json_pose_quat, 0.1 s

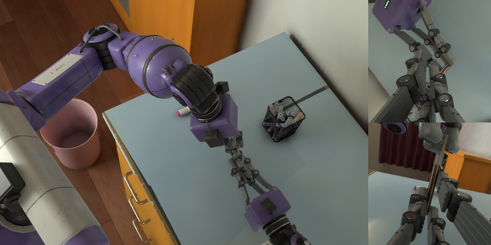R 611 -35 876, 0 100 -1, 100 0 0, 8. L 602 -26 957, 33 -37 -87, -76 43 -48, 0. Camera 238 -331 1949, 26 38 -89, 87 -49 5
{"right": {"position": [0.611, -0.035, 0.876], "rotation": [0.498, -0.505, -0.503, -0.495], "gripper": 0.008}, "left": {"position": [0.602, -0.026, 0.957], "rotation": [0.055, -0.469, 0.845, -0.252], "gripper": 0.000}}

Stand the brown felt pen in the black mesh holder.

{"right": {"position": [0.611, -0.035, 0.879], "rotation": [0.500, -0.501, -0.501, -0.499], "gripper": 0.000}, "left": {"position": [0.602, -0.026, 0.958], "rotation": [0.050, -0.471, 0.845, -0.248]}}
